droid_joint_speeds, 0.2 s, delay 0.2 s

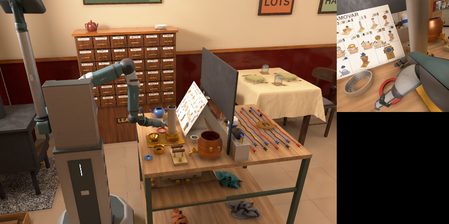R joints 79 64 120 -66 66, 196 -526 54, 65 -48 -59, -59 -81 0, 72, tips 15 -12 123, 16 106 123, 6 44 79. Torso joints 703. Base. Camera -1502 -302 974, 89 -15 -43, -17 -99 -1

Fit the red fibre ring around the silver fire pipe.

[-0.01, 0.07, -0.06, 0.02, -0.01, 0.38, 0.000, 0.021, 0.004, -0.002, -0.028, 0.008, 0.000, 0.000, 0.000, 0.000, 0.000, 0.000, 0.00]
